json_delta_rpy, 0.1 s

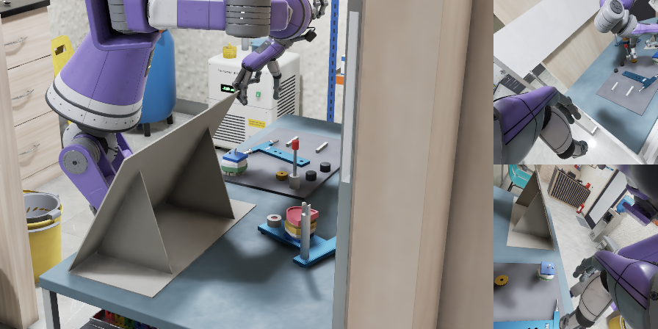R 343 -116 167, 1 0 -100, -89 -46 0, 71, tips 15 4 124, 24 90 125, 6 90 125, -10 40 66. L 448 265 292, 0 0 -100, -71 71 0, 39, tips 15 -20 124, 24 -73 125, 7 -74 126, -10 -41 66. Base. Camera 510 -1973 798, -10 91 -40, 99 11 0

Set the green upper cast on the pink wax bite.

{"right": {"position": {"x": -9.3, "y": 2.7, "z": -2.3}, "rotation": {"roll": -0.2, "pitch": -0.1, "yaw": 9.3}}}
